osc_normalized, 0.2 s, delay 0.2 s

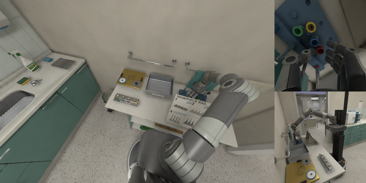R 696 -199 71, -8 5 -100, -80 59 9, 34, tips 0 -30 176, 30 28 178, 0 28 178, -30 28 178. Base. Camera 8 180 904, 54 19 -82, 33 -95 0

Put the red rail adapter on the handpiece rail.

[0.002, 0.001, -0.002, 0.000, 0.000, 0.000, 0.55, 0.000, 0.000, 0.000, 0.000, 0.000, 0.000, 0.000, 0.000, 0.000, 0.000, 0.000, 0.000, 0.000, 0.000, 0.000]
